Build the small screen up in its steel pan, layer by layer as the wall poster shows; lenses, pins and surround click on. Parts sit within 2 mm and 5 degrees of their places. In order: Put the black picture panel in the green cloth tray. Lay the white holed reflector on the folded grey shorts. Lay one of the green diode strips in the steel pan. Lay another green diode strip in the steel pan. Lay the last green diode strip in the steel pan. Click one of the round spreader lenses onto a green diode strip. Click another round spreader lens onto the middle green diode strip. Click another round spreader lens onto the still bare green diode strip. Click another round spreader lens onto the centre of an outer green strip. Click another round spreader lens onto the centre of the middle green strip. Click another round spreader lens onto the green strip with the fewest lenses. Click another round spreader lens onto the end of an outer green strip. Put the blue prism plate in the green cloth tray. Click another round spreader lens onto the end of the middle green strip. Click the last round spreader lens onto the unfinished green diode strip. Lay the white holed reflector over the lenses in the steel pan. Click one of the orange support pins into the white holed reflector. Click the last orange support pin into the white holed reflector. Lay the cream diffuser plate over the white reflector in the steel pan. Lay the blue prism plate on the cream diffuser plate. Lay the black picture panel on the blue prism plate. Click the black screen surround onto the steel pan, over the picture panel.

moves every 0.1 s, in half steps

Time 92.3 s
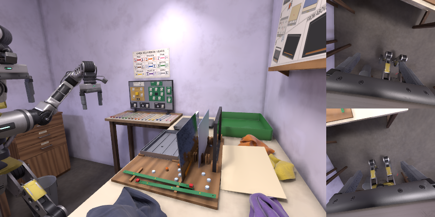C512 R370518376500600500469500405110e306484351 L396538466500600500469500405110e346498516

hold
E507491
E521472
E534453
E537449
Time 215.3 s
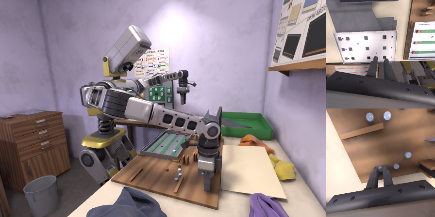C512 R531597369500600500538500592014e462518363 L532552540500600500439500421018e484507593

R492484508502504499500e493482494 Le500498500
R479474522502510499500
R464468537504516500500
R448468555506524499500
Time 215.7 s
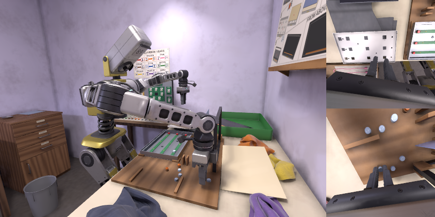C512 R526592373501600501545499589014e459514360 L532552540500600500439500421018e484506593

R439470570506528499500
R437478580506530499500
R441484585504530500500
R444488588505528502500
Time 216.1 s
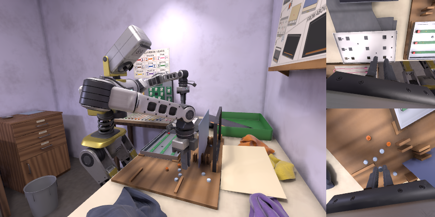C512 R513587390503600504563495578014e451510356 L531552540500600500439500421018e484506593

R448488590503528503500
R453490592501528502500
R456490595501526502500e527482517
R461492596501526502500e541482528
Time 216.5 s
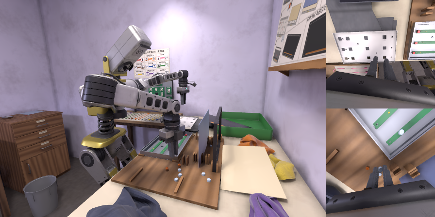C512 R503584409503600505577495564014e453507358 L532552540500600500439500421018e484506593

R464494597500526504500
R466498598497526503500
R470502596495526504500
R476512585495524504500
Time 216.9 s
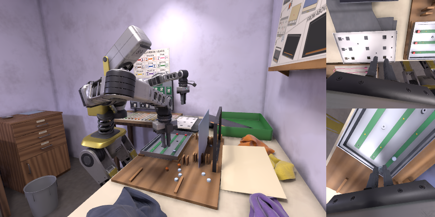C512 R496584430501600502588498548014e466505367 L531552540500600500439500421018e484507593

R482520569497520503500
R488522542498514501500
R494518522
R497510508500502500500
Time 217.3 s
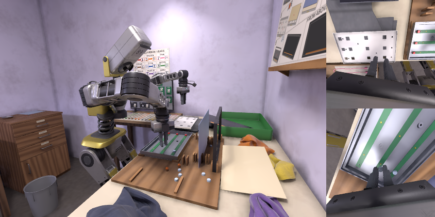C512 R493588440500600500592500539014e474507375 L532552540500600500439500421018e484507593

hold
hold
R502508499
R502516499
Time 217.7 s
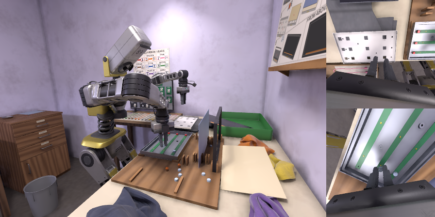C512 R493589440500600500592500538014e474508376 L532552540500600500439500421018e484507593

R502524499
R500530500e508508508
R500530500e508508508
R500526500e504512505
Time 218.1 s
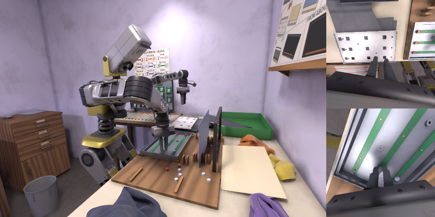C512 R493595440500600500592500538014e476510377 L532552540500600500439500421018e484506593

R500520500e503516501
R500524500
R500520500
R500516500
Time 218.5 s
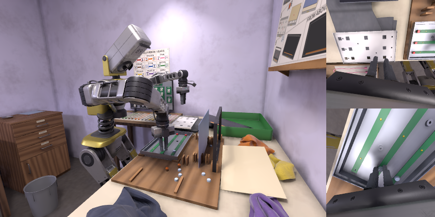C512 R493595440501600499592500538014e476510377 L531552540500600500439500421018e484506593

R500510500
R500504500
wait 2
R500502500
R502500499
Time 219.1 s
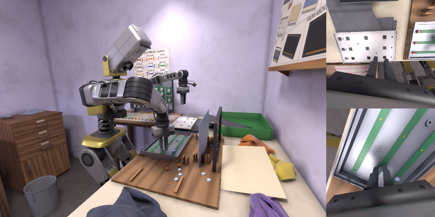C512 R493595440500600500592500538014e476511377 L531552540500600500439500421018e484506593

hold
hold
hold
R502502499500500500510
hold
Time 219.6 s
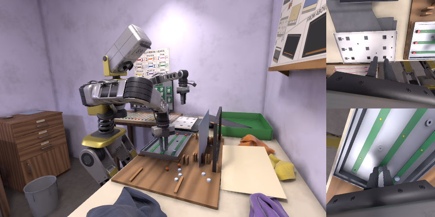C512 R493595440500600500592500538023e476511377 L531552540500600500439500421018e484506593

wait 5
R500500500
R500498500
R498496501
R498496501500500500476
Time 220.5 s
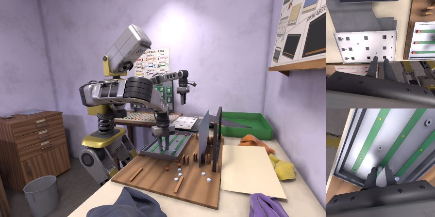C512 R493594440500600500592500538024e476510377 L532552540500600500439500421018e484506593

hold
hold
hold
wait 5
R500502500
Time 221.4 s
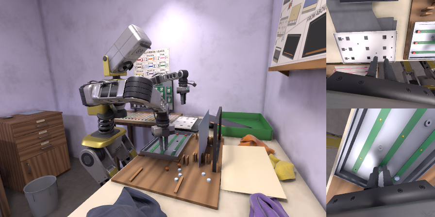C512 R493594440500600500592500538013e476510377 L532552540500600500439500421018e484506593

R500506500
R500514500
R500520500
R500524500
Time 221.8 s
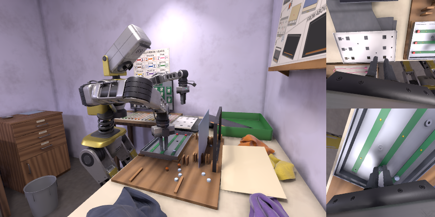C512 R493594440500600500592500538013e476510377 L531552540500600500439500421018e484506593

R500526500
R500522500
R500518500
R500512500
R500508500
hold
R500506500
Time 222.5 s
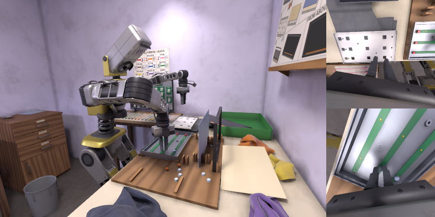C512 R493594440500600500592500538013e476511377 L531552540500600500439500421018e484506593

hold
hold
R500500500
hold
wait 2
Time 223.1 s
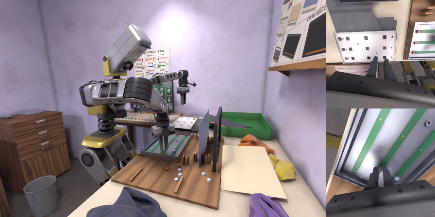C512 R493594440500600500592500538013e476511377 L532552540500600500439500421018e484506593

R500500500500500500512
hold
hold
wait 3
R500498500
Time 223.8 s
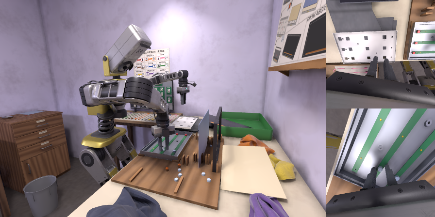C512 R493594440500600500592500538025e476511377 L532552540500600500439500421018e484506593

R501492497500502500500
R502482490499504498500
R506470473499508498500
R511464454499514498500
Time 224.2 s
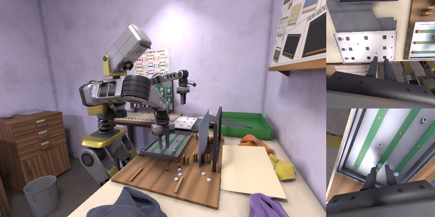C512 R494590438501600499594499535025e473508374 L532552540500600500439500421018e484506593

R518470431499518498500
R521482417499518498500
R524492409499516498500
R525500408500514500500
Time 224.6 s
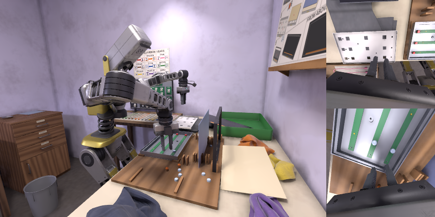C512 R498586421502600499597498523025e462506364 L532552540500600500439500421018e484506593

R530506408500512500500e453502466
R532512412501510502500e467502479
R537516420501508502500e478510485
R537518434501508502500e491512493
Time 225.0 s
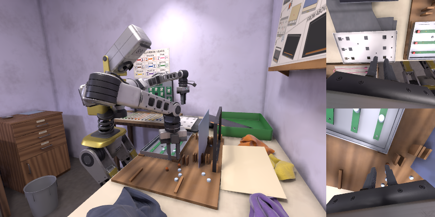C512 R505588403501600500599499516025e454508358 L531552540500600500439500421018e484506593

R530514454499506503500e499508498
R519510474
R509504490
R504502498
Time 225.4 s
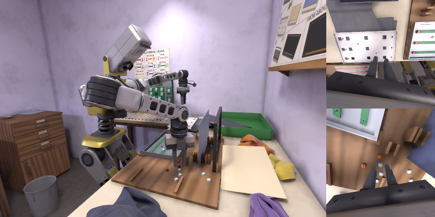C512 R509590396499600500599501513025e454509358 L532552540500600500439500421018e484506593

hold
hold
R498506501
R499512503
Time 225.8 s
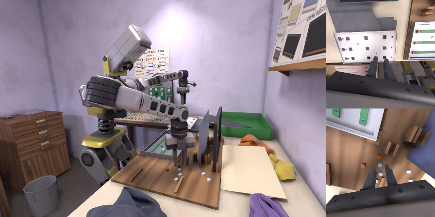C512 R509591396500600499599500513025e454509358 L532552540500600500439500421018e484506593

R499520503
R499522503
R499522503
R500516500
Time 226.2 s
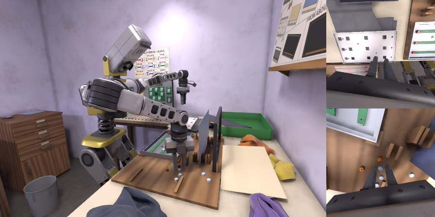C512 R509595397500600499599500513025e456511358 L532552540500600500439500421018e484506593

R500512500
R500508500
hold
hold
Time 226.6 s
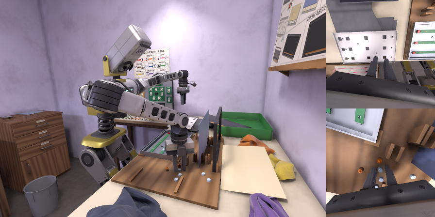C512 R509597397500600499599500513025e456512359 L532552540500600500439500421018e484506593

R498500501500500500475
hold
R500500500
hold
hold
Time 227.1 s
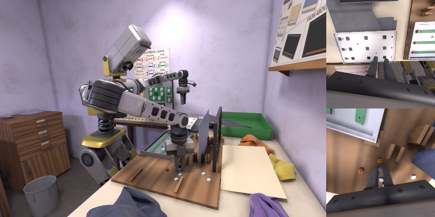C512 R509597397500600499599500513014e456512359 L532552540500600500439500421018e484506593

hold
R500498500
R498490501
R495478504
R486460517500498500500
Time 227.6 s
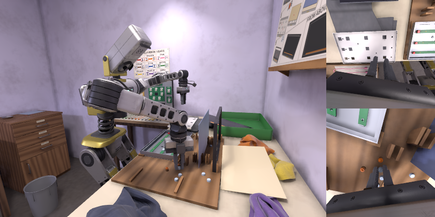C512 R508594397500600499599500513014e455511358 L532552540500600500439500421018e484506593

R474444531500496500500
R462440549498494501500
R453446566498492501500
R450462581498490501500e517472514
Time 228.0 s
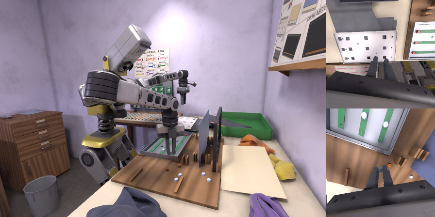C512 R500582409500600498598500518014e454506358 L532552540500600500439500421018e484506593

R447476589498490501500e533474525
R447490593499492503500e546482535
R447498595501490502500e552492540
R449508594503488501500e556496550
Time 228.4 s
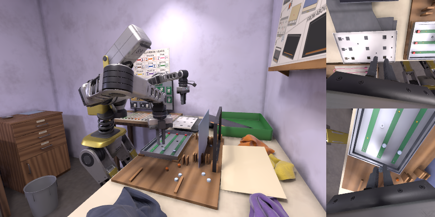C512 R489580429500600497597501526014e463502365 L532552540500600500439500421018e484506593

R450516591503486501500e560504552
R458528579503484501500e557514556
R466534563504484500500
R478534540504488498500
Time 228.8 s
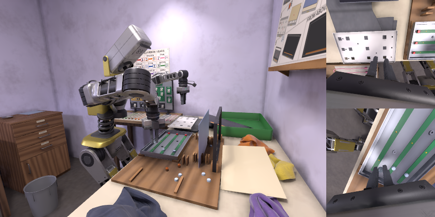C512 R480586444500600499593500536014e475504377 L532552540500600500439500421018e484506593

R488526518502492499500
R496514506
hold
hold
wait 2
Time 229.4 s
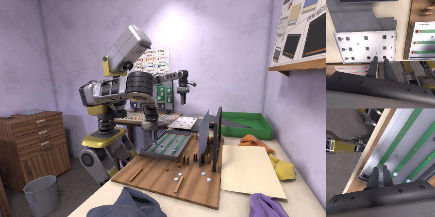C512 R480588446500600500592500538014e477506379 L532552540500600500439500421018e484506593

R500508500
R500516500
R500524500
R500530500
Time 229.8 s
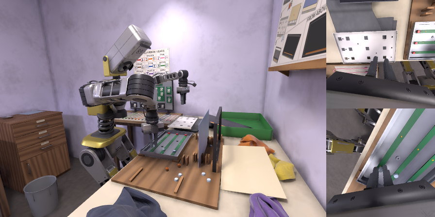C512 R480592446500600500592500538014e477508379 L532552540500600500439500421018e484506593

R500530500
R500526500
R500520500
R500524500
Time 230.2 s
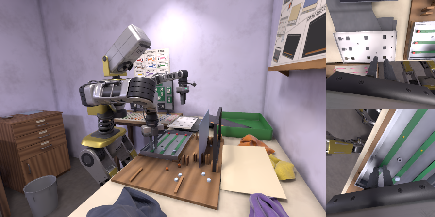C512 R480595446501600499592500538014e478511380 L531552540500600500439500421018e484506593

R500520500
R500516500
R500510500
R500504500
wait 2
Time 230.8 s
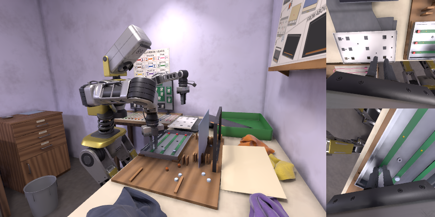C512 R480595446500600500592500538014e478511380 L531552540500600500439500421018e484506593

R500502500
R500500500
R498498501
R499498503
R499500503
R501504502500500500510
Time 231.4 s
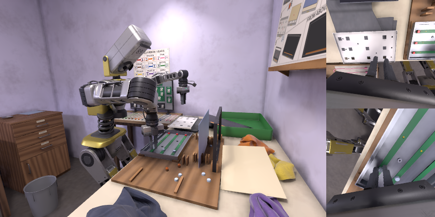C512 R479594446500600500592500538014e478511380 L532552540500600500439500421018e484506593

hold
R500502500
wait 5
R499498498
R501496497
